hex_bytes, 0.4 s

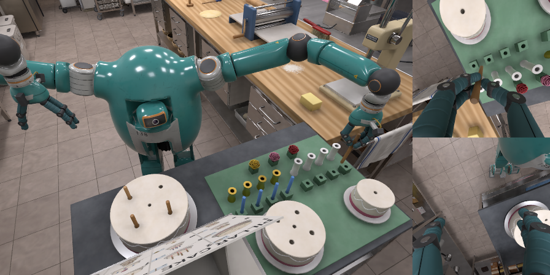R -490 489 558, 0 100 0, 100 0 8, 126, tips 0 -75 146, 12 74 147, -12 74 147. L 477 610 574, 4 100 1, -100 4 3, 0, tips 0 7 146, 12 -9 147, -12 -9 147. Base. Camera 786, -2 71 71, 100 2 0

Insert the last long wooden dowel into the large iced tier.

8008008008008008000008008008008008008008008008008F2C226497FA8107E4FFF800800800800800800800800800800800800
